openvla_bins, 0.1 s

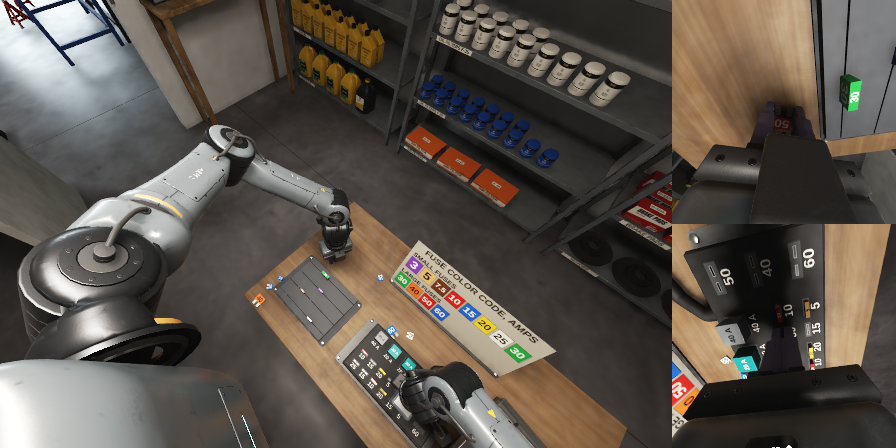R 170 432 709, 0 48 87, -72 61 -33, 4. L -1 115 942, 0 49 87, -93 31 -17, 28. Base. Camera 893, 0 -48 -88

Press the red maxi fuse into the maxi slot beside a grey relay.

128 128 128 128 128 128 0 128 128 128 128 128 128 51 128 128 128
